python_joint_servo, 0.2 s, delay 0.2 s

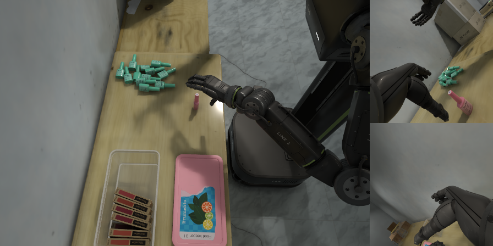R joints 33 46 -29 123 -94 26 -109, 480 -53 356, -11 99 4, 99 11 1, 81, tips 13 -10 103, 18 89 104, 3 90 105, -11 90 102, -24 88 86. L joints -5 50 -19 135 28 -35 14, 442 144 126, 47 -26 -84, -66 53 -53, 81, tips 13 10 103, 18 -89 104, 3 -90 105, -11 -90 102, -24 -88 86. Torso joints 666. Camera 492 632 777, 0 -50 -87, -100 -3 1
right.servo_j([0.571, 0.811, -0.513, 2.147, -1.644, 0.462, -1.897])
right.gripper.move(0.081)
right.move_thumb(0.013, -0.010, 0.103)
right.move_index(0.018, 0.089, 0.104)
right.move_middle(0.003, 0.090, 0.105)
right.move_ring(-0.011, 0.090, 0.102)
right.move_little(-0.024, 0.088, 0.086)
left.servo_j([-0.081, 0.875, -0.329, 2.350, 0.491, -0.607, 0.237])
left.gripper.move(0.081)
left.move_thumb(0.013, 0.010, 0.103)
left.move_index(0.018, -0.089, 0.104)
left.move_middle(0.003, -0.090, 0.105)
left.move_ring(-0.011, -0.090, 0.102)
left.move_little(-0.024, -0.088, 0.086)
torso.move(0.666)

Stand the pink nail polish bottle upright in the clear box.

right.servo_j([0.568, 0.811, -0.513, 2.147, -1.642, 0.461, -1.901])
left.servo_j([-0.102, 0.857, -0.323, 2.348, 0.523, -0.638, 0.260])
left.move_middle(0.003, -0.089, 0.105)
torso.move(0.667)
